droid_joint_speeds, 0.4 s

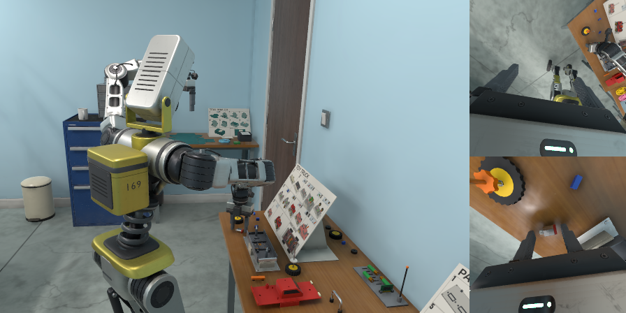R joints 78 2 -114 61 -89 63 -141, 480 -1 21, 0 0 -100, 37 -93 0, 51. L joints -23 141 40 77 135 -103 21, 421 312 519, 0 0 -100, 0 -100 0, 110. Torso joints 459. Base. Camera -522 -882 721, 71 65 -27, 69 -73 4

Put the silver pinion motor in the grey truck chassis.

[0.00, 0.00, 0.00, 0.00, 0.00, 0.00, 0.00, 1.00, 0.00, 0.00, 0.00, 0.00, 0.00, 0.00, 0.00, 0.00, 0.000, 0.000, 0.000, 0.000]
